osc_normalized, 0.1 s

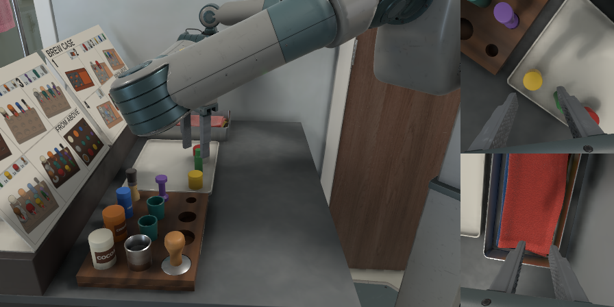R 733 103 143, 0 0 -100, 75 -66 0, 39. L 438 378 117, 0 0 -100, 100 7 0, 64. Base. Camera -319 894 571, 68 -57 -46, -64 -77 1

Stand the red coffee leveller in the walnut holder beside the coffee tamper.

[0.000, 0.000, 0.000, 0.000, 0.000, 0.000, 0.40, 0.103, -0.093, 0.005, 0.000, 0.000, 0.000, -0.01, 0.000, 0.000, 0.000]
